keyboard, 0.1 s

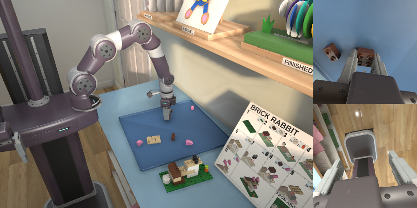R -463 482 487, 0 100 0, -90 0 -43, 94. L 24 714 1037, 0 100 0, -22 0 -98, 30. Base. Camera 742, -2 52 85, 100 5 0

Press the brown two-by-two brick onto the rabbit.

L> d1 r12 s9 q1 x30
